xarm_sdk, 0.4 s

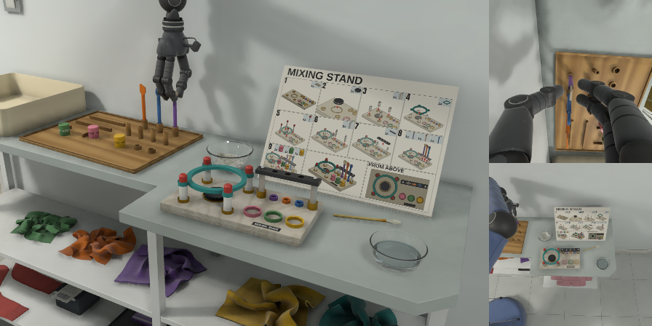R 898 23 145, -1 0 -100, -94 -34 1, 23, tips 0 -24 177, 15 22 178, -15 22 178. Base. Camera 134 -1138 518, 62 68 -40, 75 -66 3
arm.set_servo_cartesian([897.5, 23.0, 145.1, 179.6, 0.0, -70.1])
arm.set_gripper_position(130)
arm.move_thumb(0.0, -23.9, 176.9)
arm.move_index(15.2, 21.9, 178.2)
arm.move_middle(-15.2, 21.8, 178.3)
base.move(0.0, 0.0, 0.0)

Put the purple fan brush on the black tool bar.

arm.set_servo_cartesian([897.7, 23.2, 145.3, 179.6, 0.0, -70.0])
arm.set_gripper_position(52)
arm.move_thumb(0.0, -15.7, 176.9)
arm.move_index(15.2, 14.1, 178.3)
arm.move_middle(-15.2, 14.2, 178.4)
base.move(0.0, -0.1, 0.0)
